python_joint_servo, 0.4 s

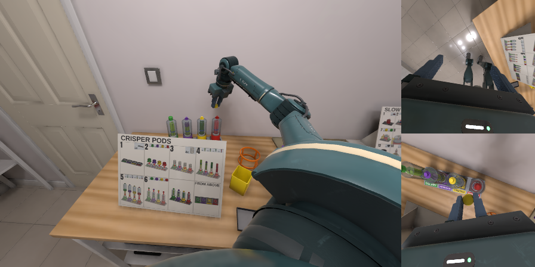R joints 74 65 -49 68 -111 92 7, 541 -552 282, 32 -7 -94, -19 -98 1, 24. L joints 129 42 -111 89 117 -97 43, 473 236 384, 0 0 -100, 0 -100 0, 110. Torso joints 427. Base. Head -41 36. Camera 95 -57 571, 61 -53 -58, -66 -75 0
right.servo_j([1.291, 1.132, -0.854, 1.181, -1.929, 1.610, 0.131])
right.gripper.move(0.024)
left.servo_j([2.243, 0.741, -1.936, 1.551, 2.049, -1.694, 0.749])
left.gripper.move(0.110)
torso.move(0.427)
base.move(0.000, 0.000, 0.000)
head.move(-0.716, 0.625)

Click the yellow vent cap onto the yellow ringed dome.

right.servo_j([1.265, 1.019, -0.877, 1.121, -1.917, 1.531, -0.025])
right.gripper.move(0.014)
left.servo_j([2.244, 0.742, -1.935, 1.553, 2.050, -1.694, 0.750])
head.move(-0.718, 0.625)
